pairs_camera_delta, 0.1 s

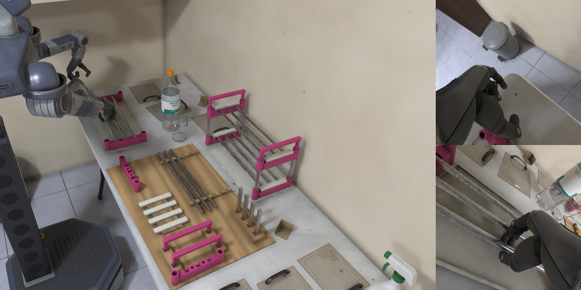R -548 -129 1902, -5 79 61, 90 -22 37, 15, tips 14 30 124, 24 60 125, 7 61 125, -10 43 56, -22 41 51. L -732 -356 2083, 32 70 64, 93 -37 -6, 35, tips 15 -13 113, 15 -82 116, 6 -44 74, -10 -40 66, -21 -39 59. Base. Camera 1868, 6 -79 -61

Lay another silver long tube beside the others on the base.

R: position x=+0 y=-2 z=-1 grip=+12 thumb thumb_x=+0 thumb_y=-4 thumb_z=+0 index index_x=+0 index_y=+8 index_z=+0 middle middle_x=+0 middle_y=+8 middle_z=+0 ring ring_x=+0 ring_y=-2 ring_z=+4 little little_x=+0 little_y=-1 little_z=+3 | L: position x=+0 y=-2 z=-2 rotation rx=-1.0 ry=+6.9 rz=+6.5 grip=-14 thumb thumb_x=+2 thumb_y=-12 thumb_z=-7 index index_x=+2 index_y=+10 index_z=-9 middle middle_x=+0 middle_y=+0 middle_z=+0 ring ring_x=+0 ring_y=+0 ring_z=+0 little little_x=+0 little_y=+0 little_z=+0 | base forward=+0 left=+0 turn_left=+0.0
